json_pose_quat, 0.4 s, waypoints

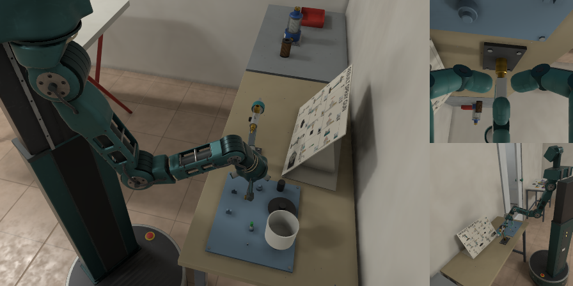R 298 413 896, -39 50 -77, -92 -25 30, 22, tips 0 -19 136, 17 10 137, -16 9 136. Base. Camera 718 -205 1735, -49 52 -70, 71 70 2
{"arm": {"position": [0.298, 0.413, 0.896], "rotation": [0.069, -0.719, 0.607, 0.331], "gripper": 0.022, "thumb": [0.000, -0.019, 0.136], "index": [0.017, 0.010, 0.137], "middle": [-0.016, 0.009, 0.136]}, "base": [0.000, 0.000, 0.000]}

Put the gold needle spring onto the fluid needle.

{"arm": {"position": [0.330, 0.367, 0.869], "rotation": [0.014, -0.820, 0.570, 0.050]}}
